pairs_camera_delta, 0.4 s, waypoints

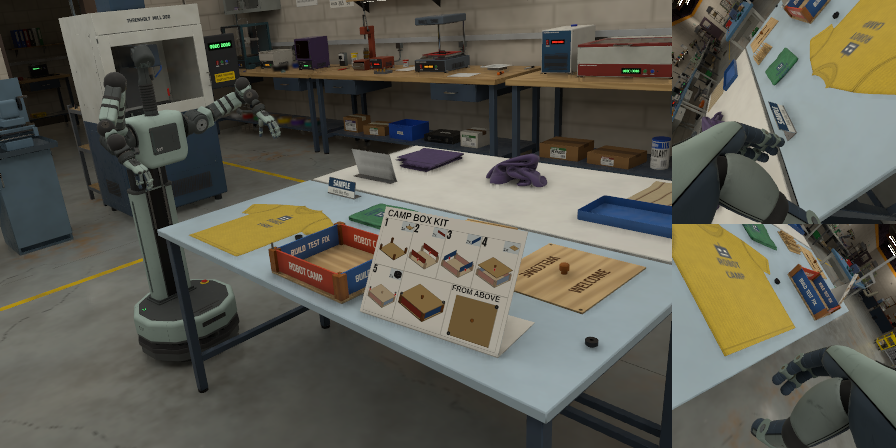R -751 -145 2383, 10 94 34, 83 11 -54, 36, tips 12 15 105, 20 63 105, 5 63 106, -8 34 55. L -319 -414 2846, 9 93 35, -76 -16 63, 81, tips 13 10 103, 18 -89 104, 3 -89 105, -11 -90 102. Base. Camera 1613, -10 -93 -34

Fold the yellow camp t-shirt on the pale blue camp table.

R: position x=-1 y=+1 z=-1 rotation rx=+0.0 ry=+0.0 rz=+0.0 thumb thumb_x=+0 thumb_y=-1 thumb_z=+0 index index_x=+0 index_y=+0 index_z=+0 middle middle_x=+0 middle_y=+0 middle_z=+0 ring ring_x=+0 ring_y=+0 ring_z=+0 | L: position x=-1 y=+0 z=-1 rotation rx=+0.1 ry=+0.0 rz=-0.1 | base forward=+14 left=+42 turn_left=-4.4
